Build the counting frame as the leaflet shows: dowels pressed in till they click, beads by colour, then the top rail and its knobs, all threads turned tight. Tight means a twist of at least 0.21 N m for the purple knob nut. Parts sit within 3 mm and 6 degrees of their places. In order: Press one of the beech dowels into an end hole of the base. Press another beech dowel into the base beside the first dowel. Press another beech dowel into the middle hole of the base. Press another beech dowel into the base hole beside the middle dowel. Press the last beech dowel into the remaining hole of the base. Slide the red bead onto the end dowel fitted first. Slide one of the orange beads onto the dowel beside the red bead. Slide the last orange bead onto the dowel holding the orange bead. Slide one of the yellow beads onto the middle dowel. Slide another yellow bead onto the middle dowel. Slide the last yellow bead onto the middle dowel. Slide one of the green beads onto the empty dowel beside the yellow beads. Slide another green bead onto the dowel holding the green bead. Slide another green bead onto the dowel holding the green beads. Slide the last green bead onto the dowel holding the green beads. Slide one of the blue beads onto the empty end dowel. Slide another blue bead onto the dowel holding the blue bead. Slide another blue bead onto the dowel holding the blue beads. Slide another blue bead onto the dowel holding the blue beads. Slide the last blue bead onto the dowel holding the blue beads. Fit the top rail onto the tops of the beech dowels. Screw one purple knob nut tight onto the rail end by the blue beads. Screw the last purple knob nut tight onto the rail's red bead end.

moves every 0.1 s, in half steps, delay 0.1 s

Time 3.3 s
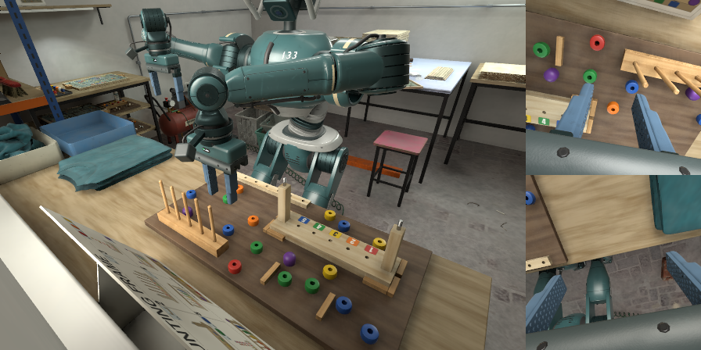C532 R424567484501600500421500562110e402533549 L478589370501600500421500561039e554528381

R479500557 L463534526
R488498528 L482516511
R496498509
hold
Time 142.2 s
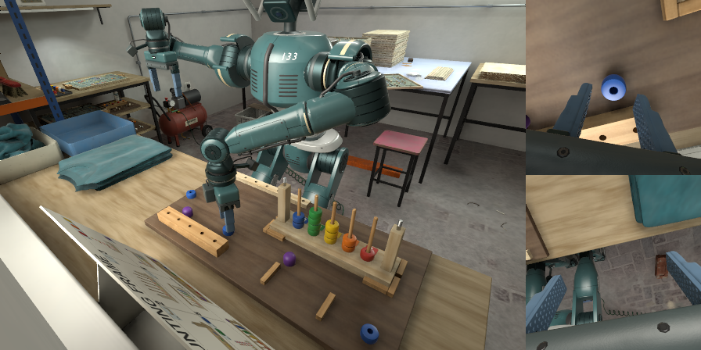C532 R420567494501600501421500562110e406540562 L477623388500600499538499407046e547542380

L500532500
L500530500500500500491
L500520500
L500510500
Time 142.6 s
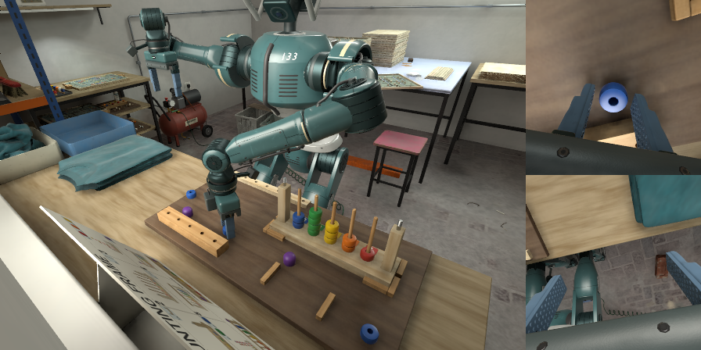C532 R420567494501600501421500562110e406540562 L477629387500600499538499407038e546545380

hold
hold
L500500500500500500488
hold
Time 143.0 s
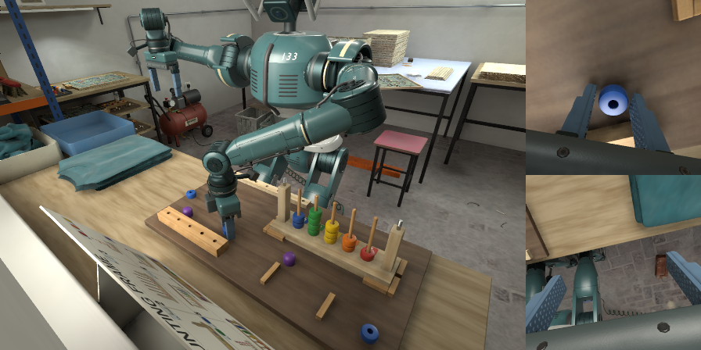C532 R420567494501600501421500562110e406540562 L477630387500600499538499407033e546545380

hold
hold
L500500500500500500495
hold
hold
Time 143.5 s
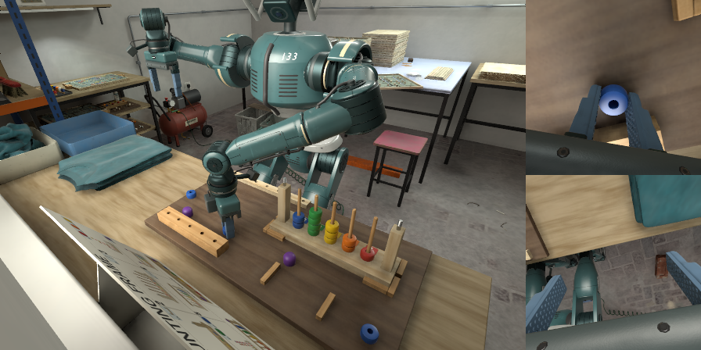C532 R420567494501600501421500562110e406540562 L477630387500600499538499407028e546545380

L502482500
L504458501
L515430500500508500500
L531414498500516500500
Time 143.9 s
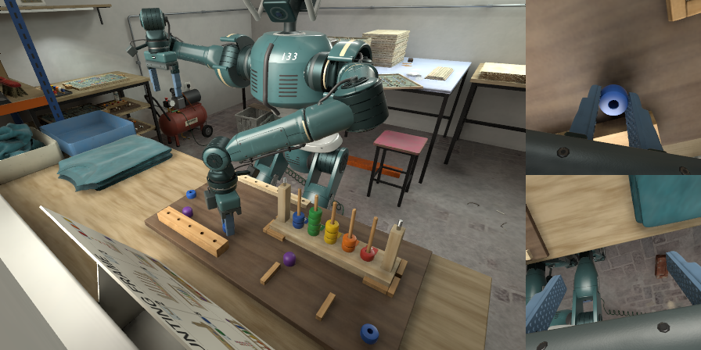C532 R420567494501600501421500562110e406540562 L478624388500600499537499407028e549541380

L549408498500524500500
L564412498500530498500
L574420500500536498500e579462501
L578428499500540498500e588466505
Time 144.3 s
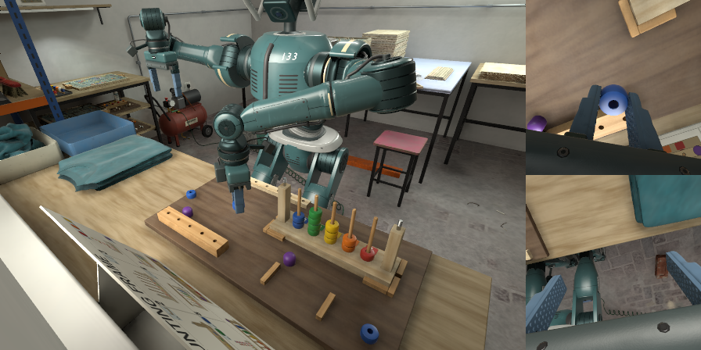C532 R420567494501600501421500562110e406539562 L489605387500600499519499402028e564532380

L582438498502542500500e587480509
L584444499502544500500e590490514
L586452499500544498500e591496518
L586462499500542498500e586504521
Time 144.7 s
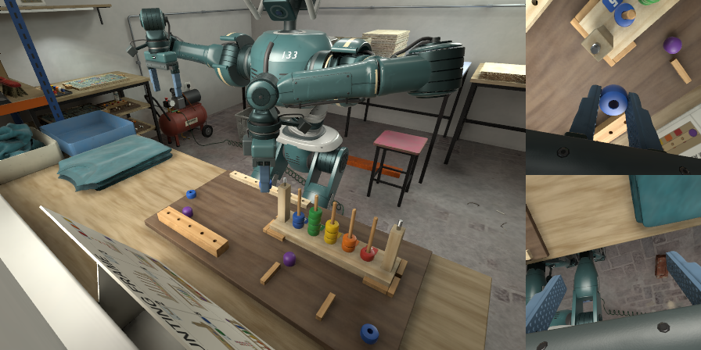C532 R420567494501600501421500562110e406539562 L506591387499600500488499401028e584529382

L574484498501536498500
L557508498502530500500
L534526497500518500500
L516534498500508498500
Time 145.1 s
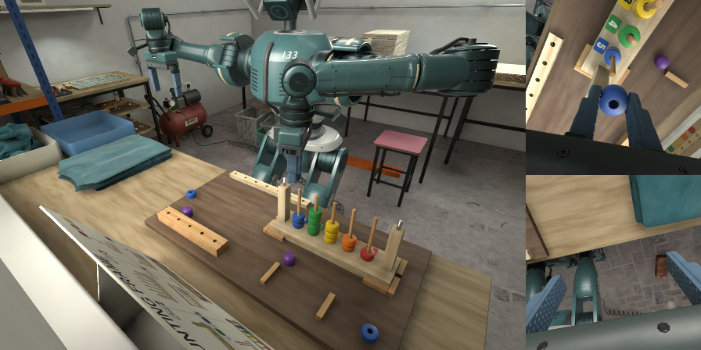C532 R420567494501600501421500562110e406539562 L521590387500600500464500407028e596533386

L504524501
hold
hold
hold
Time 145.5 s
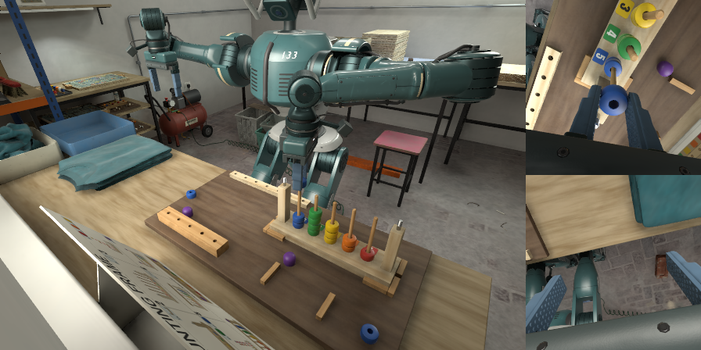C532 R420567494501600501421500562110e406539562 L522593387501600500462500407028e596534386

L500508500500500502500
L500516500
L500524500
L498528500
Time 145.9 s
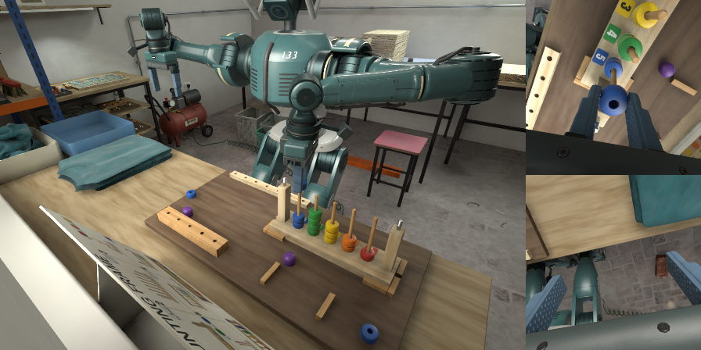C532 R420567494501600501421500562110e406539562 L522596387500600500462500407028e597535386

L500534500
L500542500
L502552500
L502560500
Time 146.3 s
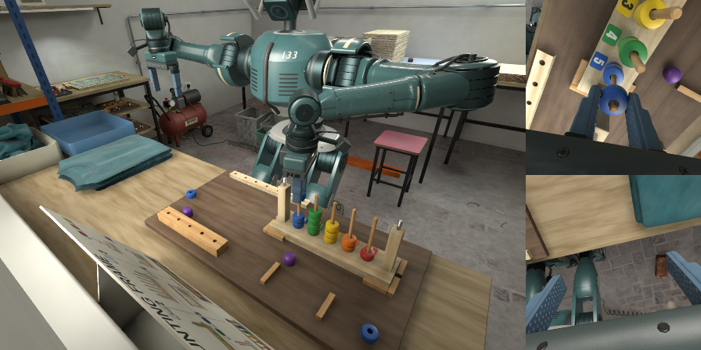C532 R420567494501600501421500562110e406539562 L522605387500600500462500408028e596538385

L500556500e493508496
L500544500500500500511e493506496
L500522498
L502508500
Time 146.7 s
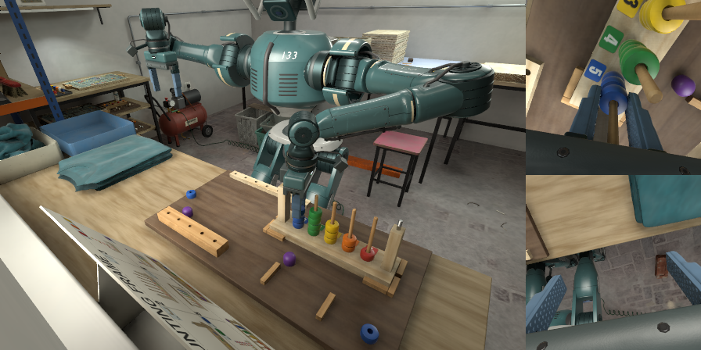C532 R420567494501600501421500562110e406539562 L522615387500600500462500407037e595540384

L500502500
hold
hold
hold
L500478500500500500507
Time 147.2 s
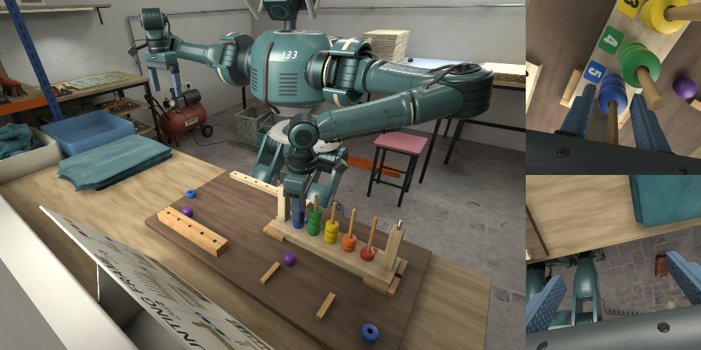C532 R420567494501600501421500562110e406539562 L522615387500600500462500408039e595540384

L502452500
L503420495
L507400486
L511404470
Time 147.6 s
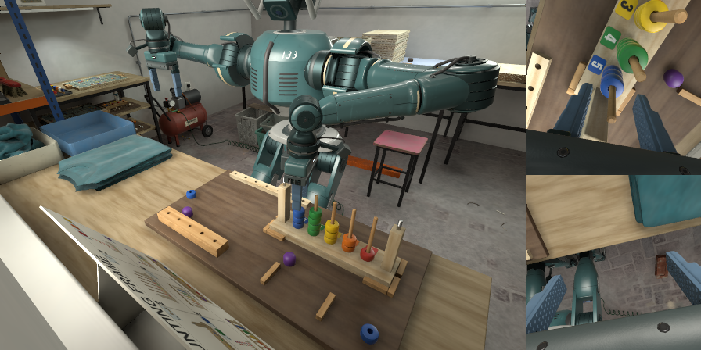C532 R420567494501600501421500562110e406539562 L523600386500600500462500407046e598537386

L517430454
L524474432500500498500
L530514414e514504507
L535544400
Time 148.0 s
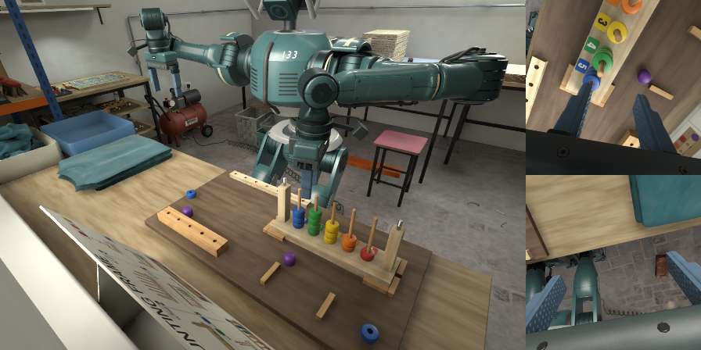C532 R420567494501600501421500562110e406539562 L527591375500600500462500408046e600536387

L536556392
L540564389
L539566387
L539566387
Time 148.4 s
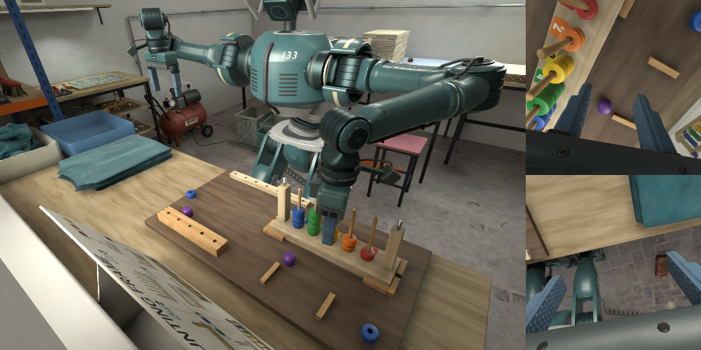C532 R420567494501600501421500562110e406539562 L536605349501600500462501407046e600540387

L538566389
L537564394e456516480
L535558400
L524544424
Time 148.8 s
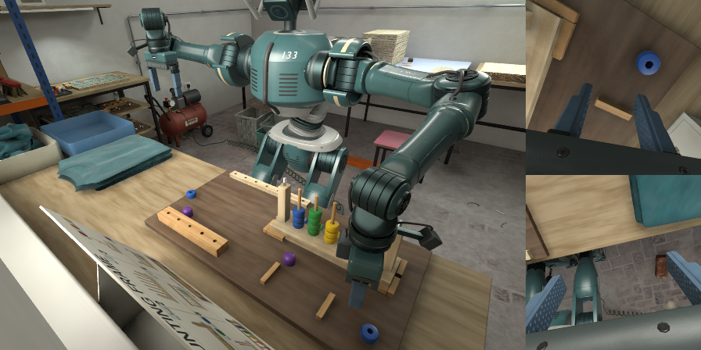C532 R420567494501600501421500562110e406539562 L545618327501600500462501408046e591544383

L516532449
L506516474
hold
hold
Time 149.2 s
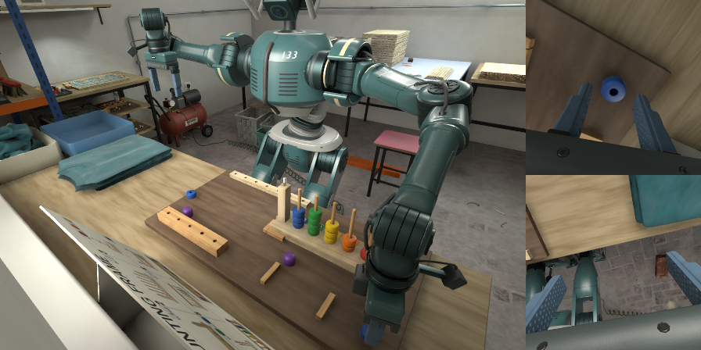C532 R420567494501600501421500562110e406539562 L547622320501600500462500408046e586547381

hold
L500514500
L500528500500500502500
L500534500
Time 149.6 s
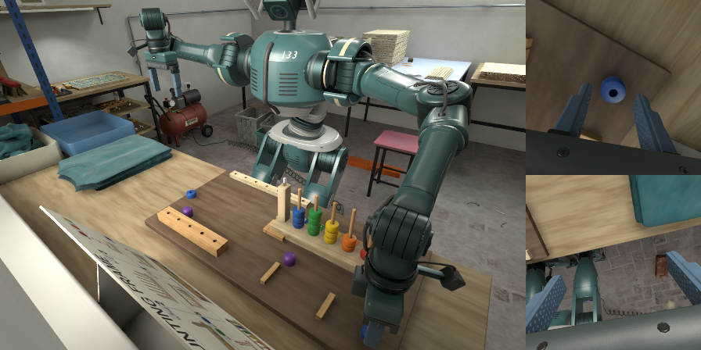C532 R420567494501600501421500562110e406539562 L547624320501600500462500408046e586547381

L500530500500500500491
L498520500
L498510500
hold
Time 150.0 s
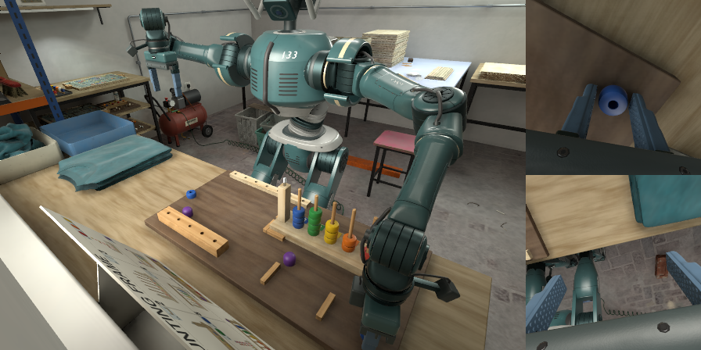C532 R420567494501600501421500562110e406539562 L547629320501600500462500408037e584550381

hold
L500500500500500500488
hold
hold
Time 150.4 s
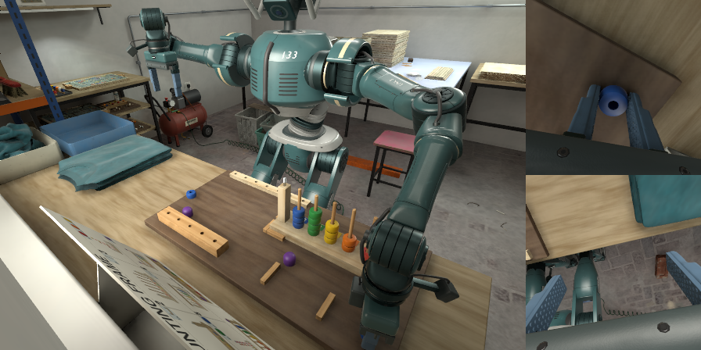C532 R420567494501600501421500562110e406539562 L547629320501600500462500408029e584550381

hold
L500500500500500500495
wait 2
L500482502
L498460509
L488438534
L478428561
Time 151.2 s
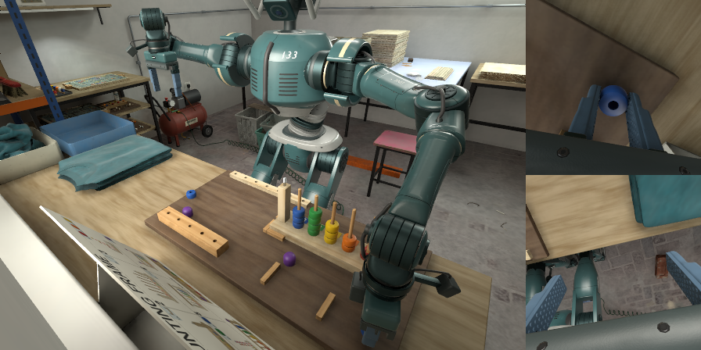C532 R420567494501600501421500562110e406539562 L546624322501600500462500408029e588546382

L470428584
L465432598
L463438606e538472519
L462444609
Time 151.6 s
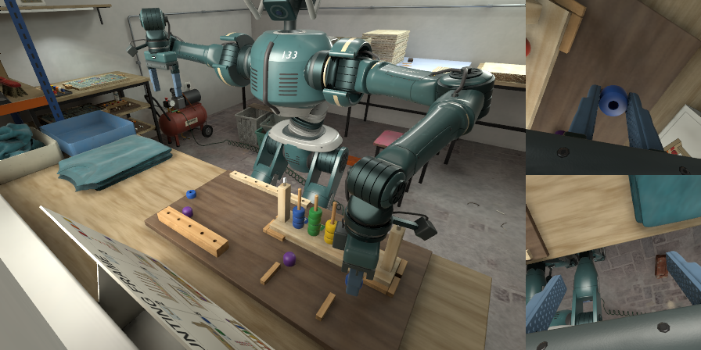C532 R420567494501600501421500562110e406539562 L539609340500600499462499408029e599540386

L462448611
L462450611
L461452613
L459456614
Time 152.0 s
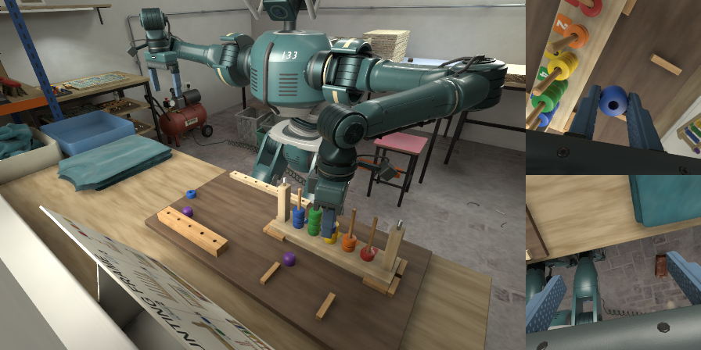C532 R420567494501600501421500562110e406539562 L532599360500600499462499408029e602538388

L461466607
L466478593
L476496566e480484493
L485512539
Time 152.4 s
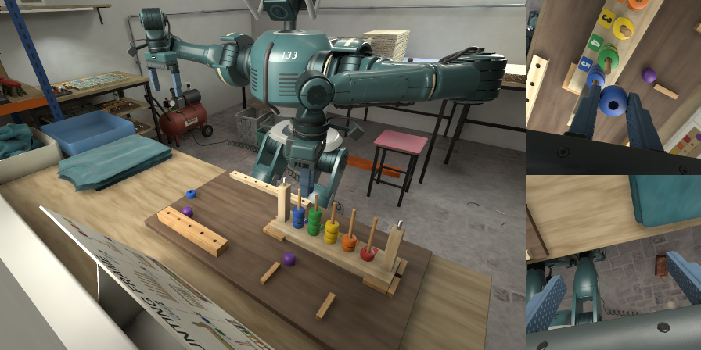C532 R420567494501600501421500562110e406539562 L523592384500600499462499408029e598534387

L492512518
hold
hold
hold
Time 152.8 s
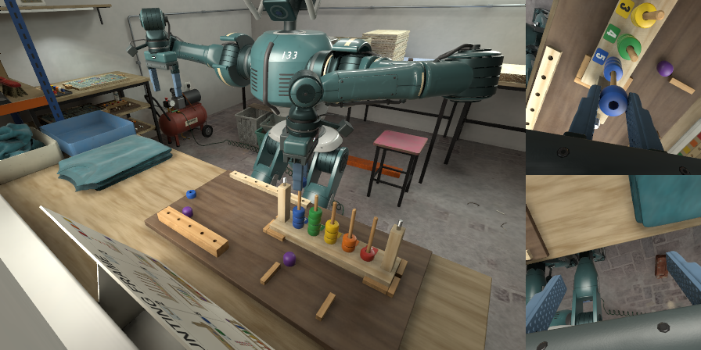C532 R420567494501600501421500562110e406539562 L522593387500600500462500408029e597534386

L500508500
L500518500
L500526498
L500532498
L500542500
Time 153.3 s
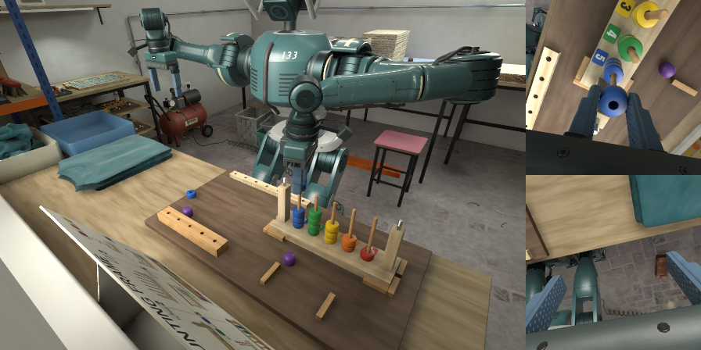C532 R420567494501600501421500562110e406539562 L522598387500600500462500407029e596535386

L500552500
L502552500
L502546500500500500510
L500526500
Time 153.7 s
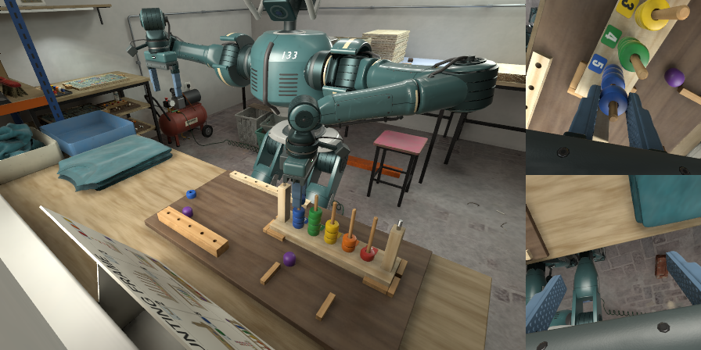C532 R420567494501600501421500562110e406539562 L522608387500600500462500408030e595539385

L500510500
hold
hold
hold
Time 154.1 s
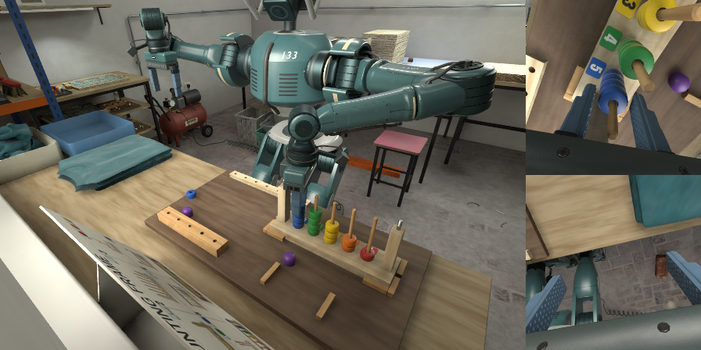C532 R420567494501600501421500562110e406539562 L522610387500600500462500408039e595540385

L500478500500500500507
L500456500
L497430503e503472505
L487420507e497462503
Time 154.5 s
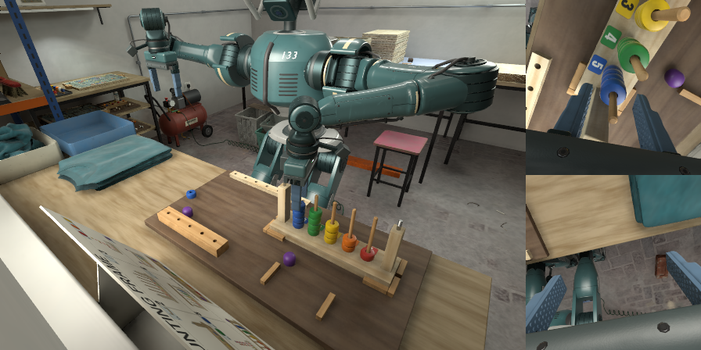C532 R420567494501600501421500562110e406539562 L522602387500600500462500408046e596537385

L471438516e474468494
L453470524
L431504536
L411528547
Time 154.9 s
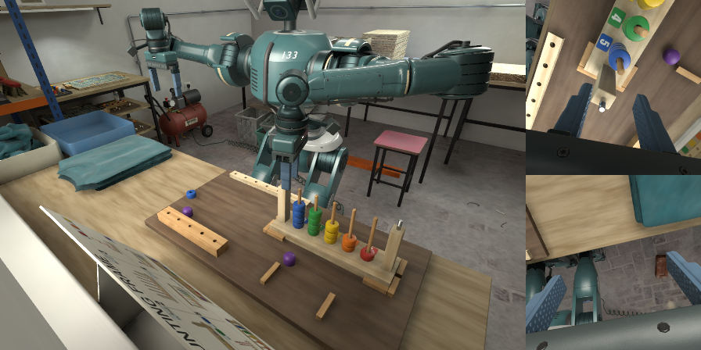C532 R420567494500600501421500562110e406539562 L512594392500600500462500408046e586531383

L398540555
L393544558e369496490
L392544561
L392544561
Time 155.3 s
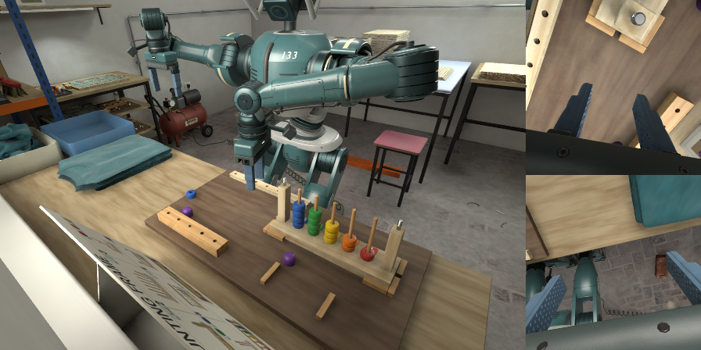C532 R420567494500600501421500562110e406539562 L493602402501600500462500408046e566531380

L389544559
L391544559
L391544559
L391544559
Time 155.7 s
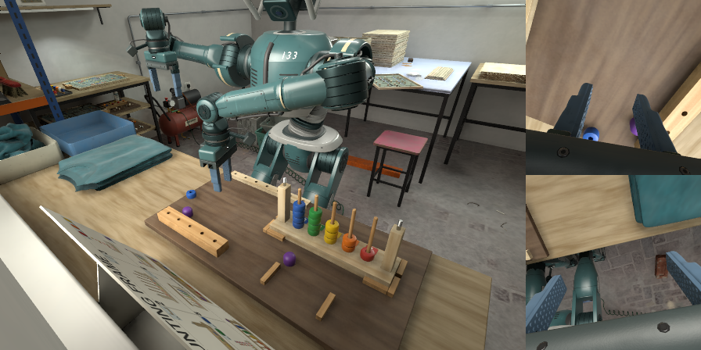C532 R420567494500600501421500562110e406539562 L467612417501600499462500408046e532537386

L394542556
L403540549
L427530537
L451520525
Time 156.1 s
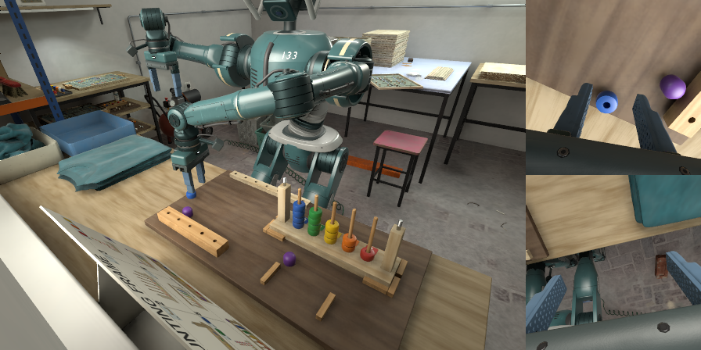C532 R420567494501600501421500562110e406539562 L447620427501600499462500408046e513545398

L476510510
hold
L500500498
hold
L500502498
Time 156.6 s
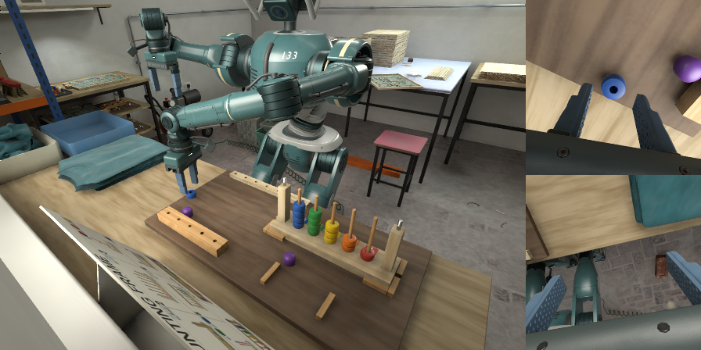C532 R420567494501600501421500562110e406539562 L444622429500600499462499408046e510546401

L500516498
L502530500
L502534500
L500530500500500500491
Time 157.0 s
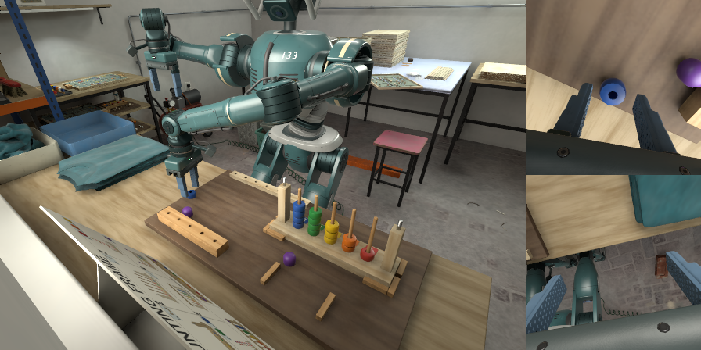C532 R420567494501600501421500562110e406539562 L444626428500600499462499408046e510548401

L500520500
L500510500
hold
hold
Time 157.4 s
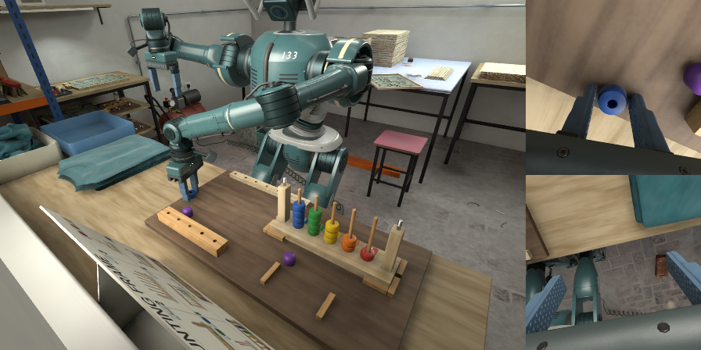C532 R420567494501600501421500562110e406539562 L444629428500600499462499408037e510551401

L500500500500500500488
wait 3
L500500500500500500495
hold
hold
L504480499
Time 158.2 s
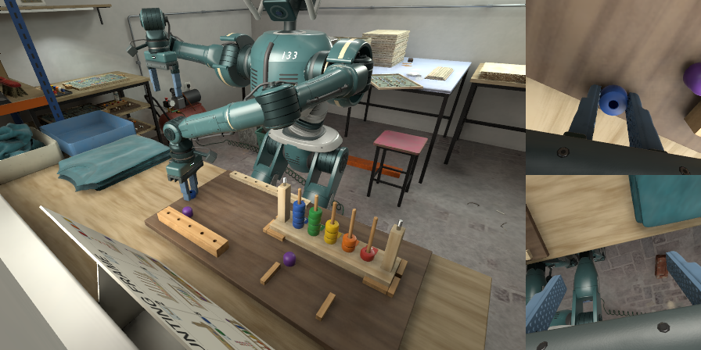C532 R420567494501600501421500562110e406539562 L444629428500600499462499408029e510551401

L513460493
L540442478e537454466
L569434462e567446446
L589432451e589444438
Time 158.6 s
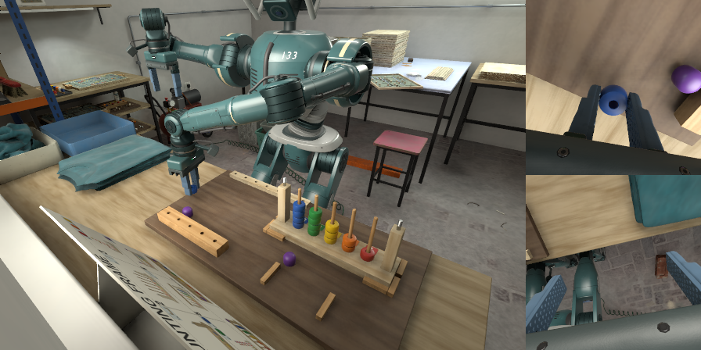C532 R420567494501600501421500562110e406539562 L450620425500600499462499408029e518542394

L600438446e603450441
L607442442e614458446
L609444441e621466455
L609448441e624468467
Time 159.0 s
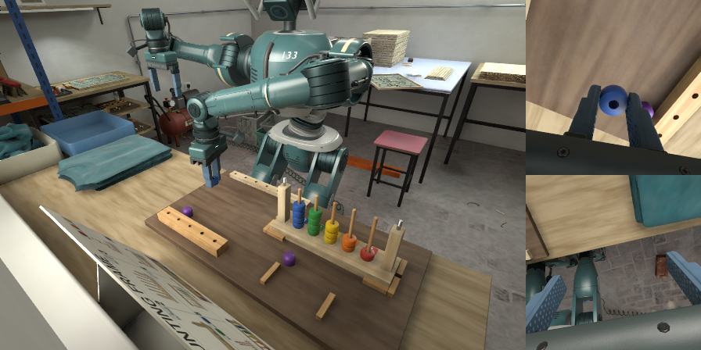C532 R420567494501600501421500562110e406539562 L471607414499600499462499408029e541533383

L609448441e627470478
L609448441
L610450439
L610454439
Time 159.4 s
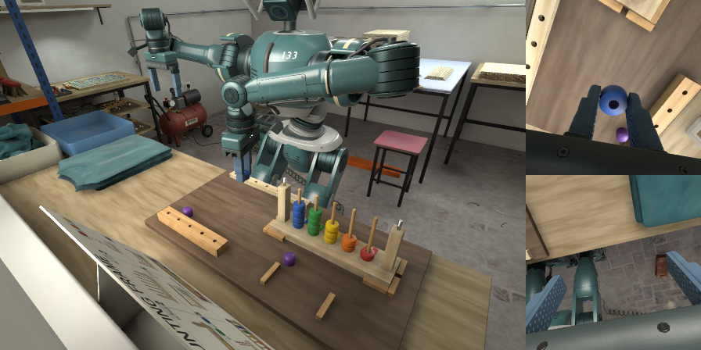C532 R420567494501600501421500562110e406539562 L494596402500600500462499408029e569529380

L610462439
L601478443
L587496453e595520525
L558518469e563514519
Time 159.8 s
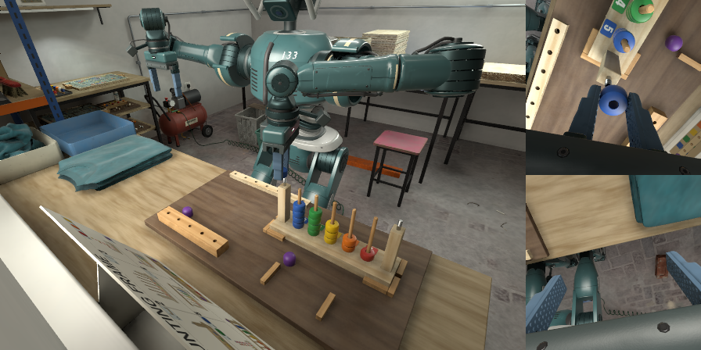C532 R420567494501600501421500562110e406539562 L516589390500600500462500408029e593532385

L529528482e531514509
L511522493
hold
hold
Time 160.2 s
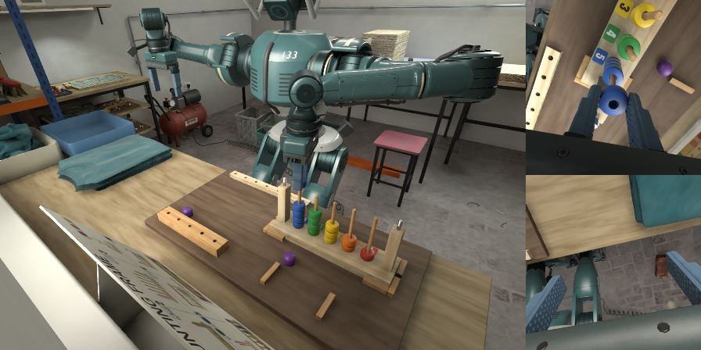C532 R420567494501600501421500562110e406539562 L522594387500600500462500408029e597534386

hold
L498510500
L498520500
L500530500
